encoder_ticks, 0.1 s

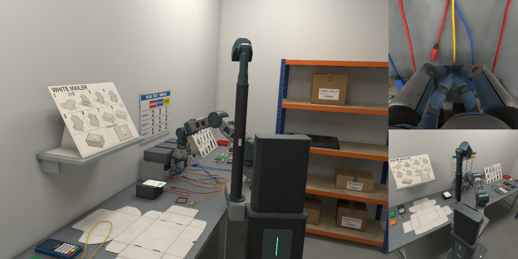R joints -17 -34 52 70 -3 53 -61, 533 455 49, 3 9 -100, -41 91 7, 0, tips 0 -8 159, 10 0 159, 0 8 156, -10 0 156. Torso joints 583. Base. Camera -1464 370 731, 98 0 -20, 0 -100 3
1852,1666,2639,2840,2013,2655,1359,0,0,-8,159,10,0,159,0,8,156,-10,0,156,583,0,0,2048

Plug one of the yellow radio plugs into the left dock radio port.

1862,1653,2625,2860,2010,2629,1361,0,0,17,142,-27,0,131,0,-21,134,20,0,134,583,0,0,2049
